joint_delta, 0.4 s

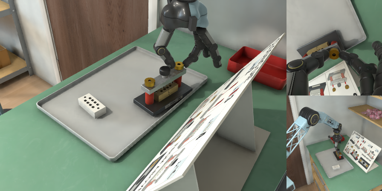R joints 4 49 10 80 -10 52 -24, 849 23 103, -1 -1 -100, 85 53 -1, 21, tips 0 -24 175, 30 95 176, 0 21 177, -30 101 174. Torso joints 518. Camera 968 -665 538, -24 74 -63, 95 31 0

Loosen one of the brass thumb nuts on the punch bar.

R487497478499522501576502t500499500i500503499m500501500r500501500
